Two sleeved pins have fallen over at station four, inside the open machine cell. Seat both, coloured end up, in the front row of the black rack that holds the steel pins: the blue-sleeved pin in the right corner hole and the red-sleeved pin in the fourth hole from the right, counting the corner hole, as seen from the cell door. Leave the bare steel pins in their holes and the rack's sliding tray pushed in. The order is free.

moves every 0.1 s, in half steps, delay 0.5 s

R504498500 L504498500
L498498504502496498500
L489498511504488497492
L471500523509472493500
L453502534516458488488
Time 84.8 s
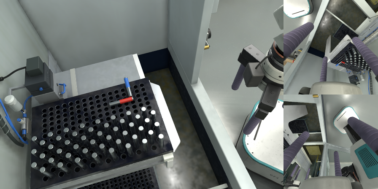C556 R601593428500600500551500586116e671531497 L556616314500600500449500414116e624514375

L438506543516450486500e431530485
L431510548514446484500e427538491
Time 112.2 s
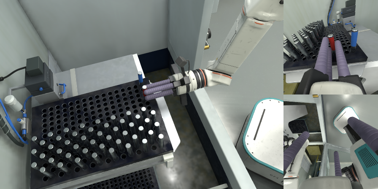C556 R601593428500600500551500586116e671531497 L490647350403500475475499597022e574552353

hold
hold
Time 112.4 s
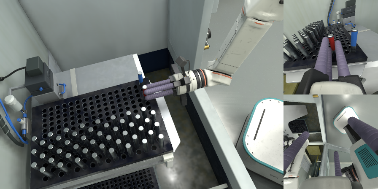C556 R601593428500600500551500586116e671531497 L490647350403500475475500597022e574552354

L504498500500500500514
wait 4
L506496503
L514498504
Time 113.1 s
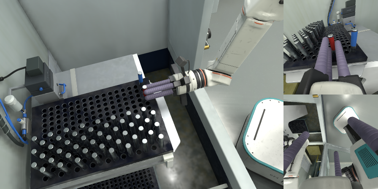C556 R601593428500600500551500586116e671531497 L490647350403500475475500597022e574552354

L529492510
L546484516
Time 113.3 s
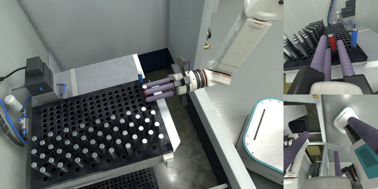C556 R601593428500600500551500586116e671531497 L490648350403500475475500597036e574552354

L558466521
L563448524500500500516
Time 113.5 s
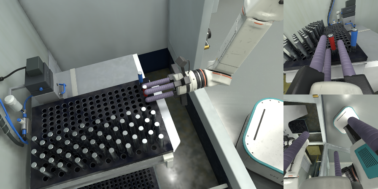C556 R601593428500600500551500586116e671531497 L490648350403500475475500597036e574552354

L557434525
L549428524500498500531e546440504
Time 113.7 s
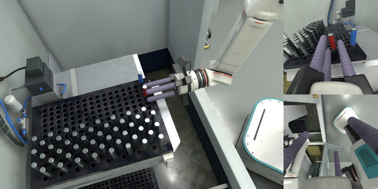C556 R601593428500600500551500586116e671531497 L492648350403500475475500597036e575552354

L539424525
L531424522500500502514
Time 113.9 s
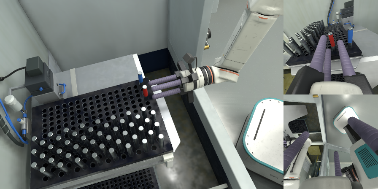C556 R601593428500600500551500586116e671531497 L497646352403500475475500597036e576550356

L524440517
L515460512
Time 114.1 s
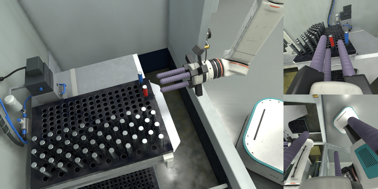C556 R601593428500600500551500586116e671531497 L504640355403501475475500597036e580544357

L507478505
hold
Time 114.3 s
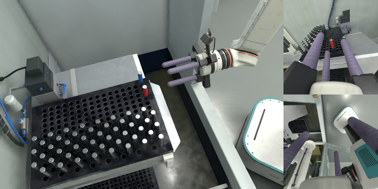C556 R601593428500600500551500586116e671531497 L509632358403501475475500597067e585537357

L502498500
hold
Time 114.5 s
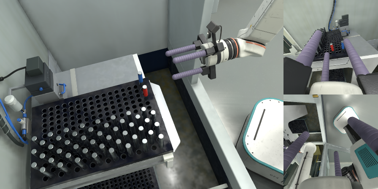C556 R601593428500600500551500586116e671531497 L512624360403501475475500597069e591530355

hold
hold
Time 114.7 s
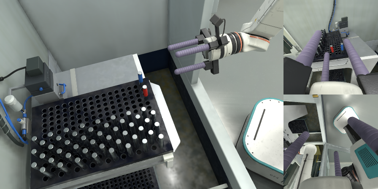C556 R601593428500600500551500586116e671531497 L513621361403500475475500597069e594527354

hold
hold
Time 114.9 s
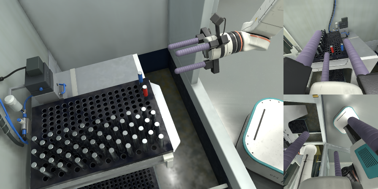C556 R601593428500600500551500586116e671531497 L513620361403500475475500597069e594526353

hold
hold
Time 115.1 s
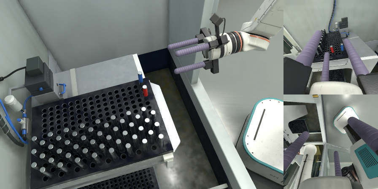C556 R601593428500600500551500586116e671531497 L513621361403500475475500597069e594527354

hold
hold
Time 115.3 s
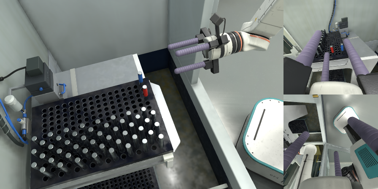C556 R601593428500600500551500586116e671531497 L513620361403500475475500597069e594527354

hold
hold
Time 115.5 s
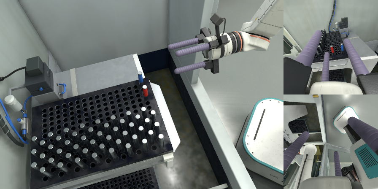C556 R601593428500600500551500586116e671531497 L513621361403500475475500597069e594527354

hold
hold
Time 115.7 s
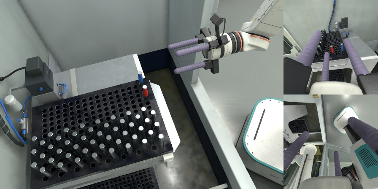C556 R601593428500600500551500586116e671531497 L513621361403500475475500597069e594527354

done
